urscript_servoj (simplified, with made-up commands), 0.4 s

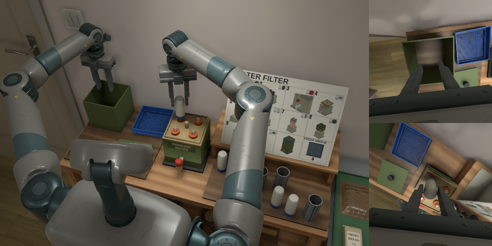R joints 101 -2 -87 65 -81 97 -137, 651 107 255, 0 0 -100, 42 -91 0, 41. L joints 99 51 -94 71 -86 94 -156, 697 468 198, 0 0 -100, 6 -100 0, 46. Torso joints 747. Base. Camera -257 -295 1175, 64 27 -72, 35 -94 -4
right: servoj([1.7630, -0.0323, -1.5151, 1.1349, -1.4178, 1.6893, -2.3982])
right: rq_move(174)
left: servoj([1.7271, 0.8845, -1.6401, 1.2340, -1.4945, 1.6452, -2.7305])
left: rq_move(164)
set_torso([0.747])
set_base([0.000, 0.000, 0.0000])

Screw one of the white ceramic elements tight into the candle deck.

right: servoj([1.7694, -0.0335, -1.5300, 1.1332, -1.4061, 1.6807, -2.2292])
right: rq_move(189)
set_base([0.000, 0.000, -0.0001])
